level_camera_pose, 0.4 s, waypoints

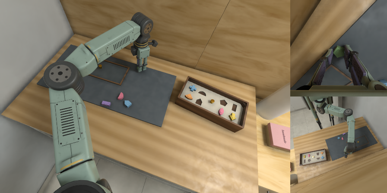R 8 623 550, 0 100 1, 42 0 -91, 33. Base. Camera 660, 5 87 49, 100 -5 0
R502656387500600501542500409033 B500500500

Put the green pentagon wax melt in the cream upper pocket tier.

R502652387500600501542500409000
